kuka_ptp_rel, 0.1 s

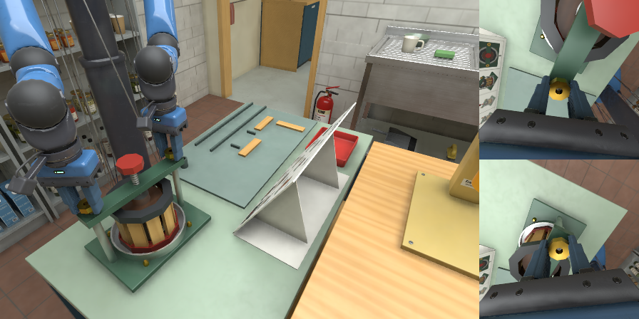R joints 2 42 60 0 -103 -148, 670 -234 1011, 0 0 -100, -56 -83 0, 32. L joints -24 38 69 0 -106 147, 595 -18 1010, 0 0 -100, -84 -54 0, 32. Torso joints 781. Base. Camera 1174 -204 1420, -66 45 -60, 57 82 -1

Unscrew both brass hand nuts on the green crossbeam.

R: PTP_REL {A1 0.00, A2 0.05, A3 -0.09, A4 0.01, A5 0.02, A6 -5.81}
R: GRIP(46.5)
L: PTP_REL {A1 0.00, A2 0.03, A3 -0.14, A4 0.00, A5 0.09, A6 5.81}
L: GRIP(46.5)
